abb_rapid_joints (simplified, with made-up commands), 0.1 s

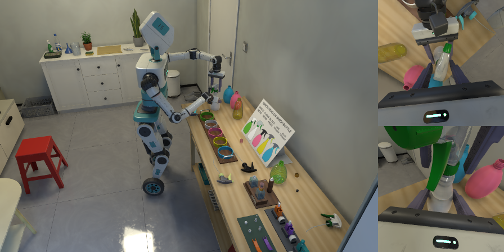R joints 33 11 -39 89 -126 58 -28, 548 88 70, 34 75 -56, 91 -41 0, 71. L joints 94 16 -85 70 -89 97 -60, 541 74 184, 0 0 -100, -91 42 0, 56. Torso joints 379. Base. Camera 439 -1979 1239, -5 82 -57, 100 5 -2
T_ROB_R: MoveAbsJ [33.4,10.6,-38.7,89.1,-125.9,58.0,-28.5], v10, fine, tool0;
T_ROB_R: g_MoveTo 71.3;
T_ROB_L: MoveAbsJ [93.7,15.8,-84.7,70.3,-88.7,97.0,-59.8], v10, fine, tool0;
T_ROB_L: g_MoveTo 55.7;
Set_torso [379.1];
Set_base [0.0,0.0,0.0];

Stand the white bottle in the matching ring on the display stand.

T_ROB_R: MoveAbsJ [33.4,10.6,-38.7,88.9,-125.8,58.1,-28.4], v30, fine, tool0;
T_ROB_R: g_MoveTo 66.1;
T_ROB_L: MoveAbsJ [93.8,15.8,-84.6,70.3,-88.6,97.1,-60.1], v10, fine, tool0;
